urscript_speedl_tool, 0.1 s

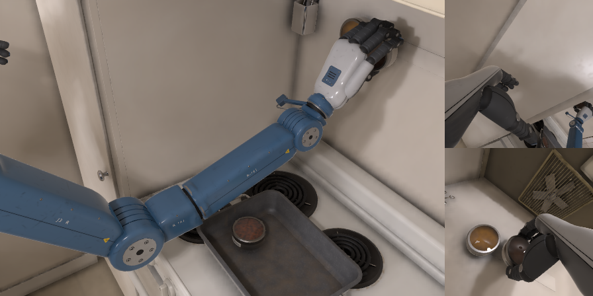R 369 434 949, 84 1 55, 1 -100 1, 79, tips 21 15 177, 30 116 178, 6 115 178, -18 111 173, -39 114 155. L -581 460 962, 95 26 -16, -12 -14 -98, 136, tips 21 15 175, 30 -148 177, 6 -149 178, -18 -150 173, -40 -147 146. Camera 911, 0 61 79, 100 0 0

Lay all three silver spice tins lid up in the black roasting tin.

speedl(in_tool([-0.018, -0.033, -0.105, 0.09, -0.09, 0.05]), a=5) # right
rq_move(135) # right
set_thumb([0.000, 0.000, 0.000]) # right
set_index([0.000, 0.000, 0.000]) # right
set_middle([0.000, 0.000, 0.000]) # right
set_ring([0.000, 0.000, 0.000]) # right
set_little([0.000, 0.000, 0.000]) # right
speedl(in_tool([0.000, -0.002, 0.002, 0.00, 0.00, 0.00]), a=5) # left
rq_move(0) # left
set_thumb([0.000, 0.000, 0.000]) # left
set_index([0.000, 0.000, 0.000]) # left
set_middle([0.000, 0.000, 0.000]) # left
set_ring([0.000, 0.000, 0.000]) # left
set_little([0.000, 0.000, 0.000]) # left
